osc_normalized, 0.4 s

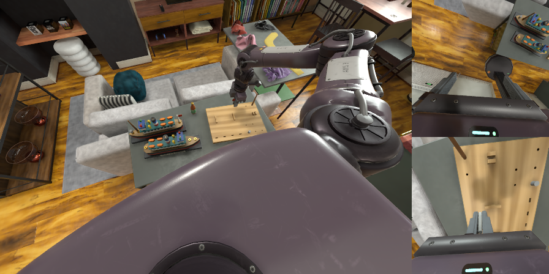R 458 -449 99, 0 -1 -100, -93 36 0, 8. L 348 382 500, 0 0 -100, 0 -100 0, 110. Base. Head -31 65. Camera 107 -33 739, 36 -22 -90, -52 -85 0

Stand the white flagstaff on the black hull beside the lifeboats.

[0.041, 0.676, 0.209, 0.000, 0.000, 0.000, 1.00, 0.001, 0.005, -0.002, 0.000, 0.000, 0.000, -1.00, 0.000, 0.000, 0.000, 0.000, 0.000]
